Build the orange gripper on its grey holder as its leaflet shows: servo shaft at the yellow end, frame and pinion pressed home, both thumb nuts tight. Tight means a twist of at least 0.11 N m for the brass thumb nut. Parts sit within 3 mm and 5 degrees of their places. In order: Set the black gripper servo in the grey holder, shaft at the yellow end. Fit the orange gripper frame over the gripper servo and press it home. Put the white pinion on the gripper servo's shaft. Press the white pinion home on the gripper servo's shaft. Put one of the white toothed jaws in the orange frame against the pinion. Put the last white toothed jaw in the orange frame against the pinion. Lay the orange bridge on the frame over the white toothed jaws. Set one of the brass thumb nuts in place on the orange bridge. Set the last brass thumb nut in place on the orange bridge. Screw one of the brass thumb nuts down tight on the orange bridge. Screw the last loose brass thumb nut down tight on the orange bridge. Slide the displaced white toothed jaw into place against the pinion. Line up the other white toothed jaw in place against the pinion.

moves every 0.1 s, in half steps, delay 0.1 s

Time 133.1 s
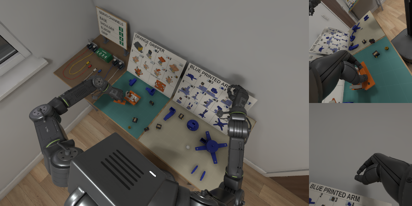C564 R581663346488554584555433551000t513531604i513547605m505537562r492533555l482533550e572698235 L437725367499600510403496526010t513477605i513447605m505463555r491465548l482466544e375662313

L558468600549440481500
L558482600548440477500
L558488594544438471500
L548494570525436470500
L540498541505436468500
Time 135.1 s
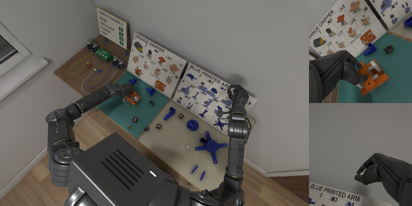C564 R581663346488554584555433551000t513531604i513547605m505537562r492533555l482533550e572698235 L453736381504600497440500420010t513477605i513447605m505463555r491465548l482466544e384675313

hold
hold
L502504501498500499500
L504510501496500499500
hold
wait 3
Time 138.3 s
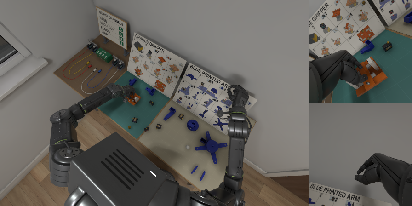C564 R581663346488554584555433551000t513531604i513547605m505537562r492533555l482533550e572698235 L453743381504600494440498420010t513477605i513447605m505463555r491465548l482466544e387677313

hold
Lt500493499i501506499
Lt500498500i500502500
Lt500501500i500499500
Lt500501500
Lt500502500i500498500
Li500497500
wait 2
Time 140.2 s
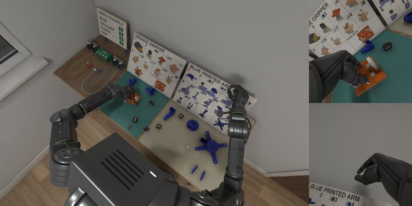C564 R581663346488554584555433551000t512530604i513549605m505537562r492533555l482533550e572698235 L453743381504600494440498420014t513480604i513442606m505463555r491465548l482466544e387677313

R504498495t500490500 L502430499503498497500m500500502r500500501l500500501
R510498488501502498500 L507410496508496494500i500501500m500500505r500502503l500501503
R526498474499506498500 L519392493516490488500m500500505r500501505
R540498462497510495500 L530382490526484481500m500500504
R556500450498512493500 L541372487535478473500m500501503r500500503l500500501
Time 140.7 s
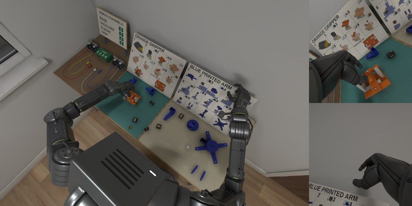C564 R585663344490554584555433550017t512519604i513560605m506537562r492533555l482533550e573697232 L455725381509600502444507418014t513479605i513442606m505463559r491466552l482467547e382673312

R567500441498516491500 L550366485539476466500t500499500m500500502l501500501
R575498436498516491500 L554364485543474460500m500500502r500500502l501500501e490518478
R575498435498518491500 L556362485542472456500l501500501e504530480
R575498436499518489500 L558364486543472454500l500500501e518542482
R575500436499518489500 L558364488541474452500l500500501e536554485
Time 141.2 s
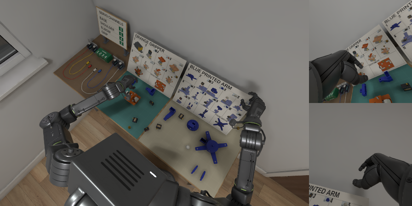C564 R598663333501555583556431545017t512519604i513560605m506537562r492533555l482533550e575695224 L465701380528592529462538416013t513479605i513442606m505464562r491466555l482467548e379675309

R577500437499518489500 L556364487542476450500l500500501e550564485
R577502437498518491500 L556366487540476449500l500500501e566570488
R576516439492516491500 L556368487538478449500e581570493
R574538447484514491500 L551378488535480450500e589564495
R563574469468508495500 L538406490526484460500
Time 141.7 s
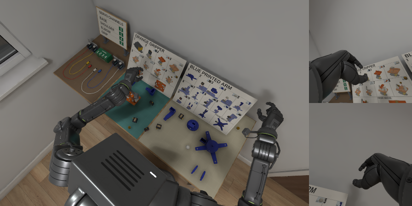C564 R614665321514557581556428540017t512519604i513560605m506537562r492533555l482533550e576693213 L477674379547567557493567426013t513479605i513442606m505464562r491466555l482467550e389686307

R548604491455500497500 L524440495518490474500
R533626510447496503500 L511470497
R522636519443492504500
R518638524440490505500
R516640523440488507500 L498498499501500498500
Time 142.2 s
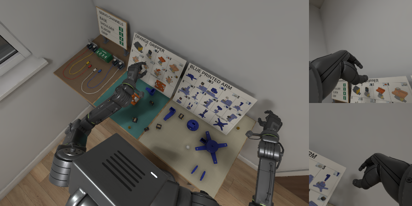C564 R623688321514579560555443561017t512519604i513560605m506537562r492533555l482533550e583685209 L482664378552554566507574434013t513479605i513442606m505464562r491466555l482467550e398692306

R519640522440488507500
R519642522439488509500
R520642523439488509500
R518640524441488510500
R512634522449488510500
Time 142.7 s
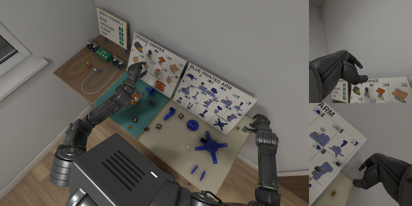C564 R627718325506597524552477582017t512519604i513560605m506537562r492533555l482533550e591677221 L482664378553554566507574434013t513479605i513442606m505464562r491466555l482467550e399692306

R506624521458490509500
R502610515471492506500
R497596510
R496574505
R496552501
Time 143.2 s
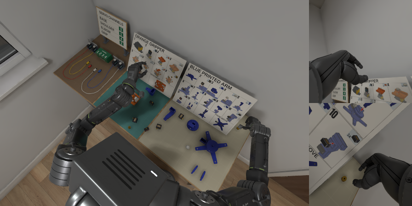C564 R629742327500600501547499588017t512519604i513560605m506537562r492533555l482533550e588682239 L482664379553554566507574434013t513479605i513442606m505464562r491466555l482467550e399692306

R496528499
R496514499
hold
hold
hold
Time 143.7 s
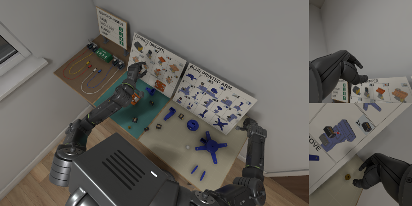C564 R628747327500600500547500588017t512519604i513560605m506537562r492533555l482533550e585684242 L482664378553554566507574434013t513479605i513442606m505464562r491466555l482467550e399692306

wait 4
R496496499 L496498499
hold
R496496499
hold
L497498497
hold
hold
R489514501
R483530501
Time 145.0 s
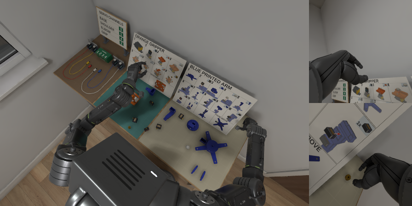C564 R628747327500600500547499588017t512519604i513560605m506537562r492533555l482533550e585684242 L482663378553554566507574434013t513479605i513442606m505464562r491466555l482467550e398692306

R481546501
R485550500
R492546500
R494536498
R498522499
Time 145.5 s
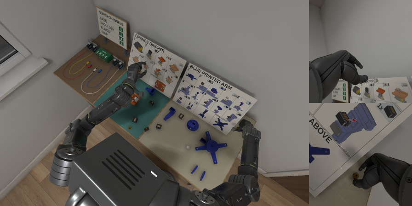C564 R626756328500600500547500588017t512519604i513560605m506537562r492533555l482533550e582687244 L482663378553554566507574434013t513479605i513442606m505464562r491466555l482467550e398692306

R498510499
hold
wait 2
Rt500503500i500498500
Rt500506500i500496500
Ri500496500
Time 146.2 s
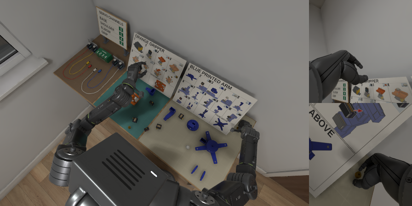C564 R626758328500600501547499588017t512519604i513559605m506537562r492533555l482533550e581687246 L482663378553554566507574434013t513479605i513442606m505464562r491466555l482467550e398692306

Rt500505500i500496500
Rt500504500i500496500
Rt500504500i500496500
Rt500504500i500495500
Rt500501500i500499500
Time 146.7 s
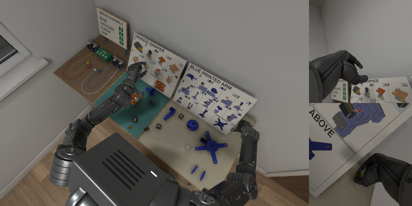C564 R626758328500600501547499588007t513526605i513554605m506537562r492533555l482533550e581687246 L482663378553554566507574434013t513479605i513442606m505464562r491466555l482467550e398692306

Rt501505498i501495498m500500499r500501499l501500499
Rt501507497i501493497m500500497r500500497l501500498
Ri501493498
Rt500508498i501493498m500500497l501500498
Rm500500497r500500498l500500498
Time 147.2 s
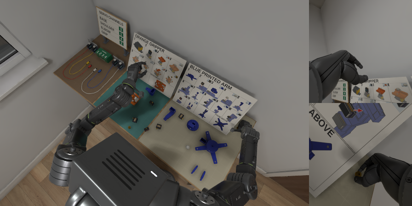C564 R626758328500600500547500588005t513527604i513552605m506537560r492533553l482533548e581687246 L482663378553554566507574434013t513479605i513442606m505464562r491466555l482467550e398692306

Rr500500498
Rm500500497r500500498l500500498
hold
Rm500500498r500501498l501501498
R499494498
R497478497
R497456497
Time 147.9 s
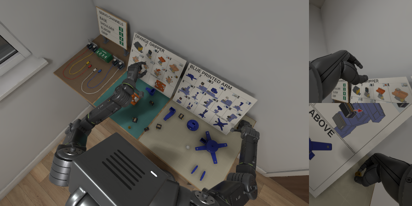C564 R626758328500600501547499588005t513528604i513552605m506537555r492534550l483534545e581687246 L482663378553554566507574434013t513479605i513442606m505464562r491466555l482467550e398692306

R496432499m500500499r500501499l500501499
R496414499
R493398494503498497500
R489388488507496492500
R480378477512492481500
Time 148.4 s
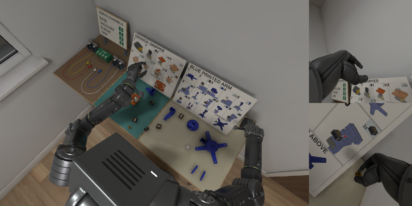C564 R625745328501600501547499588005t513528604i513552605m506537554r492535549l482535544e585684240 L482663378553554566507574434013t513479605i513442606m505464562r491466555l482467550e398692306

R470372468519486470500
R457384456526480455500
R445404446530476446500
R436430442533472439500
R432448441532472434500 L496500499
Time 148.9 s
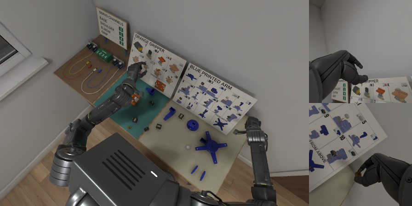C564 R621723322522596515537478590005t513528604i513552605m506537554r492535548l482535544e590678220 L482663378553554566507574434013t513479605i513442606m505464562r491466555l482467550e398692306

R433460439530474432500
R439466438528476433500
R448472443524480438500
R458478450518486445500
R469486462512492458500
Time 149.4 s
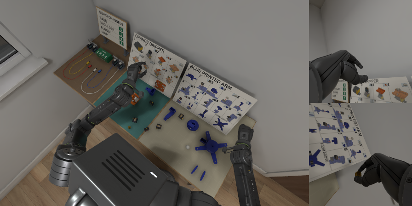C564 R609713310557570542501448586005t513528604i513552605m506537554r492535548l482535544e574688197 L482664378553554566507574434013t513479605i513442606m505464562r491466555l482467550e398692306

R479492473509494469500
R489496482
R495498490503498490500
hold
R497500497
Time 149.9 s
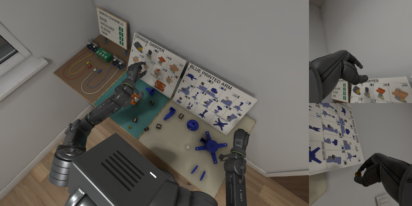C564 R606711306566558547489445583005t513528604i513552605m506537554r492535548l482535544e565692193 L482664378553554566507574434013t513479605i513442606m505464562r491466555l482467550e398692306

hold
hold
hold
hold
B501502499
B503508496
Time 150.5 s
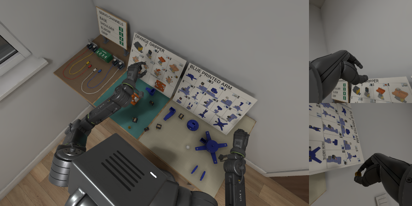C564 R606711306567557547489445583005t513528604i513552605m506537554r492535548l482535544e565692193 L482664378553554566507574434013t513479605i513442606m505464562r491466555l482467550e398692306

B506517491
B509527486
B512535482
B516543478
B518550475
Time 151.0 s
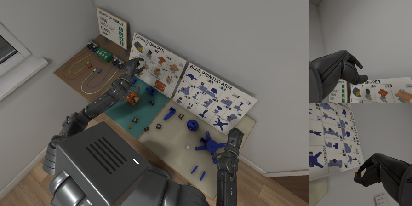C564 R598711308569557544493445583005t513528604i513552605m506537554r492535548l482535544e554693196 L478664386556554563504574433013t513479605i513442606m505464562r491466555l482467550e392692316

B520555472
B522559469
B524563467
B524565466
B524565466
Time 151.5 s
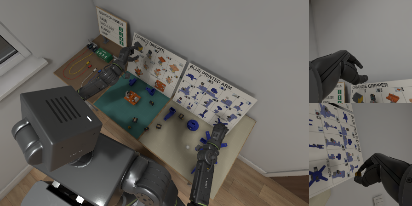C564 R581711314573557536502445583005t513528604i513552605m506537554r492535548l482535544e526692208 L470664405563554557496575433013t513479605i513442606m505464562r491466555l482467550e378692344

B524564466
B524562468
B522559470
B520554472
B518548474
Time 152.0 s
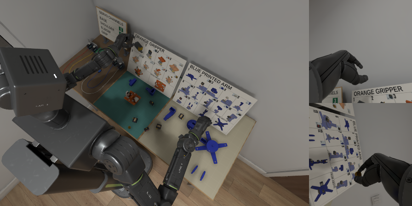C564 R563711324577557527512445582005t513528604i513552605m506537554r492535548l482535544e495692224 L464664428569554549489574434013t513479605i513442606m505464562r491466555l482467550e365692378

Rt502507498r499501500 B515542478
B512534483
B509525487
B506516491
B502507496
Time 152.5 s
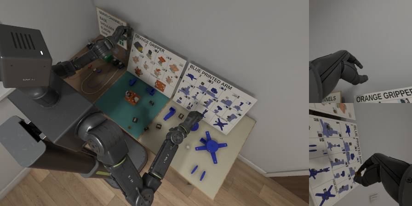C564 R554711330579557522518445581005t514528604i513552605m506537554r491536548l482535544e477692236 L462664440572554544484574435013t513479605i513442606m505464562r491466555l482467550e359692399

hold
hold
Rt499507498
hold
hold
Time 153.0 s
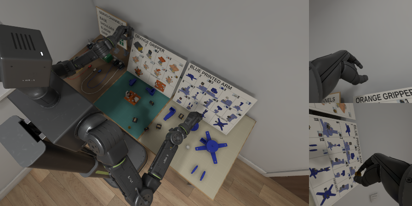C564 R554711329579557521518445581005t514528604i513552605m506537554r491536548l482535544e476692237 L462663439572554544484575435013t513479605i513442606m505464562r491466555l482467550e359692401

R481500509495496503500
R460502515488492507500
R431504530478486512500
R406506543470480518500
R387510552464474523500
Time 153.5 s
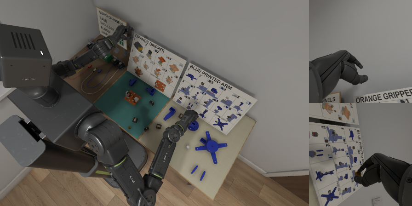C564 R547712332576562521516451586005t513528604i513552605m506537554r491536549l482535544e479689235 L462664440572554544484574435013t513479605i513442606m505464562r491466555l482467550e359692401

R375514555462470524500
R369514556461466526500
R368514553463464527500
R368514553462462529500
R370512554464462529500
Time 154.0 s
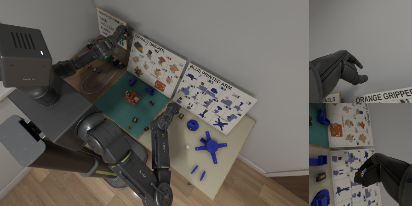C564 R522715343561578517503476597005t513528604i513552605m506537554r491536549l482535544e495679238 L462664440572554544484574435013t513479605i513442606m505464562r491466555l482467550e359692401

R369512556466460530500
R371512558469458528500
R368512559473458529500
R367512561475456530500
R367510561476456531500
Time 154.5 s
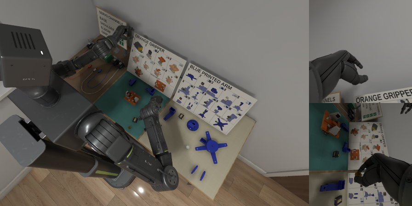C564 R496719354541590511480497598005t513528604i513552605m506537554r491536549l482535544e503685253 L462664440572554544484574435013t513479605i513442606m505464562r491466555l482467550e359692401

R368510559476454531500
R368510559480454532500e508528617
R368512559482454532500e519508620
R369512557484456533500e521496621
R373516557484456533500e512496616
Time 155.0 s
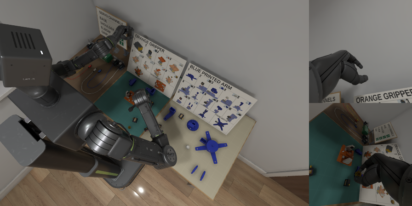C564 R470722365520598506451504587005t513528604i513552605m506537554r491536549l482535544e503693274 L462664440572554544484574435013t513479605i513442606m505464562r491466555l482467550e359692401

R383526551487460532500e491506602
R397538545490464528500
R426554531496476520500
R455564518499486512500
R479560506
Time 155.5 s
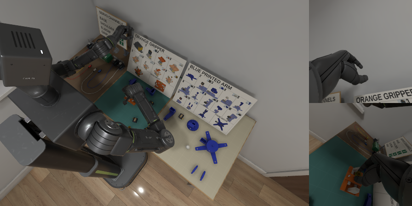C564 R449729373502600500431501573005t513528604i513552605m506537554r491536549l482535544e501695293 L462664440572554544484574435013t513479605i513442606m505464562r491466555l482467550e359692401

R491546502
R496528499
hold
hold
hold
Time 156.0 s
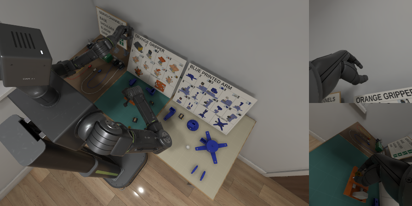C564 R447737374500600500430500572005t513528604i513552605m506537554r491536549l482535544e499697293 L462664440572554544484574435013t513479605i513442606m505464562r491466555l482467550e359692401

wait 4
R501498498
R501500498
hold
R501500498
hold
hold
R502502499
R504506501
R504510501502500501500
R502510501
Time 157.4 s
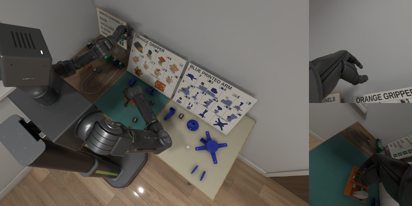C564 R448738374500600500430500572005t513528604i513552605m506537554r491536549l482535544e499697293 L462664440572554544484574435013t513479605i513442606m505464562r491466555l482467550e359692401

hold
hold
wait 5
R500500500
R498500499501500498500
R498502499
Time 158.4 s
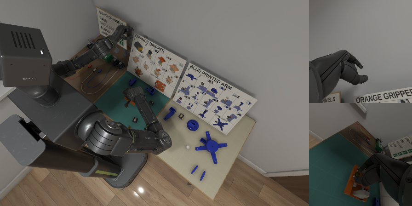C564 R448739375499600501430499572005t513528604i513552605m506537554r491536549l482535544e498697292 L462664440572554544484574435013t513479605i513442606m505464562r491466555l482467550e359692401

R498502499
hold
hold
R499502498
hold
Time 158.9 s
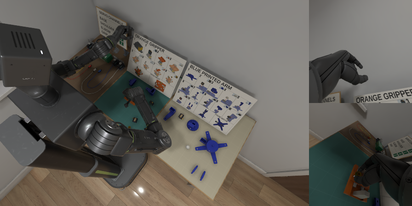C564 R448739375500600501430499572005t513528604i513552605m506537554r491536549l482535544e498698293 L462664440572554544484574435013t513479605i513442606m505464562r491466555l482467550e359692401

R499502498
hold
R501502498
hold
R501504498
R499506498
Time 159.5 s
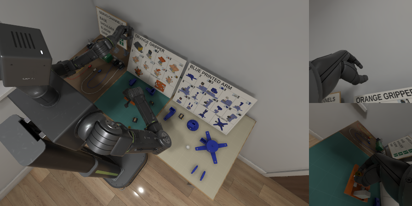C564 R448740375500600501430499572005t513528604i513552605m506537554r491536549l482535544e498698292 L462664440572554544484574435013t513479605i513442606m505464562r491466555l482467550e359692401

R498508499
R498508499
hold
R499504498
hold
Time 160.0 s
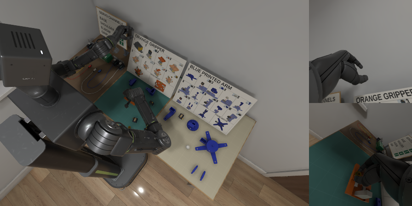C564 R448742375500600501430499572005t513528604i513552605m506537554r491536549l482535544e498698292 L462664440572554544484574435013t513479605i513442606m505464562r491466555l482467550e359692401

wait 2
Rt500503499i501496499
Rt500499500i500499500
Ri500501500
Rt500499500i500502500
Rt500498500i500502500
Ri500502500
Rt500497500m500500501r500500501l500500501
Rm500499504r500499503l500499503
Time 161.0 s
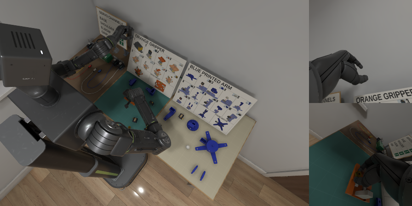C564 R448742375500600501430499572009t513525604i513555605m506537554r491536549l482535544e497698292 L462664440572554544484574435013t513479605i513442606m505464562r491466555l482467550e359692401

Rm500499506r500500503
Rt500499500m500500505r500500503l500500503
Rm500500502r500500502l500500502
Rm499500502
Rr500500502l500500501
Rm500500502l500500501
Rr500500501
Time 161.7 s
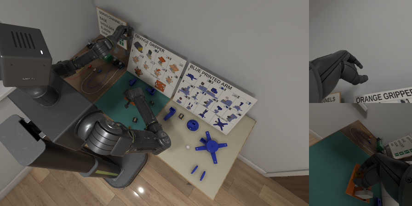C564 R448742375500600501430499572011t513523604i513556605m505536561r491535554l482534548e497698292 L462664440572554544484574435013t513479605i513442606m505464562r491466555l482467550e359692401

R501488498r500499501 Lt500503500i500497500
R501468498
R506442500502502501500 L499502496499500502500
R514420502506508500500r500499501 L498506491500502506500
R534406506514518502500 L496516484502506513500
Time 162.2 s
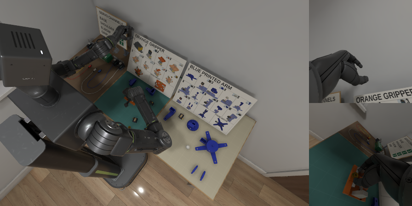C564 R449737375500600502431499572011t513523604i513556605m506536562r491534555l481534549e499697293 L462664440572554543483574435017t512481605i513440606m505464562r491466555l482467550e359692401

R557400511524530503500 L495528476502510521500
R579398515531540507500 L493540469502514530500
R596398520539546509500 L494550463502518536500
R605398520542550514500 L493554460501520538500
R610398524543552517500 L493556460501522540500
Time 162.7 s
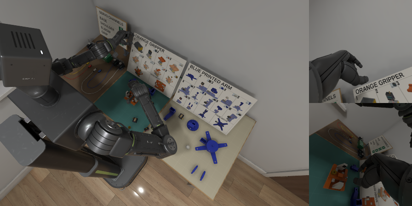C564 R464715379498597523452479585011t513523604i513556605m506536562r491533556l482534549e505692283 L461672434564567538463570439018t512481605i513440606m505464562r491466555l482467550e354689403

R610398524544554519500 L491558460501522540500
R610398524544554521500 L491558460499524539500
R610400524545552526500 L491558460499524539500
R610400524544550527500 L493558458497526539500
R612400524545548532500 L493558458495526538500e497468524
